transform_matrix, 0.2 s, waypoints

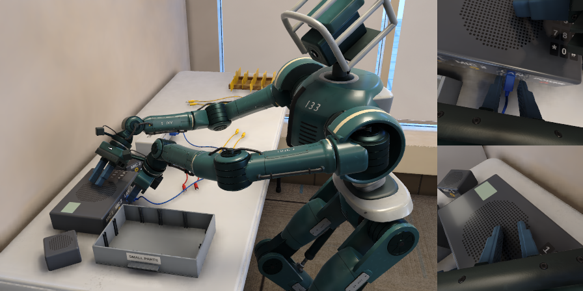R 725 -164 817, 62 49 -62, 63 -78 0, 26. L 615 -116 777, 53 -23 -81, -39 -92 0, 26. Base. Camera 512 1042 1525, -13 -88 -46, -99 17 -4
right matrix: 0.479 0.625 0.617 0.725 0.387 -0.780 0.491 -0.164 0.788 0.004 -0.615 0.817; gripper: 0.026
left matrix: 0.750 -0.391 0.534 0.615 -0.315 -0.920 -0.231 -0.116 0.582 0.005 -0.813 0.777; gripper: 0.026
base: 0.000 0.000 0.000

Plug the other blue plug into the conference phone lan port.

right matrix: 0.513 0.627 0.587 0.723 0.416 -0.779 0.468 -0.165 0.751 0.004 -0.661 0.812
left matrix: 0.752 -0.390 0.531 0.611 -0.315 -0.921 -0.231 -0.114 0.579 0.006 -0.815 0.801
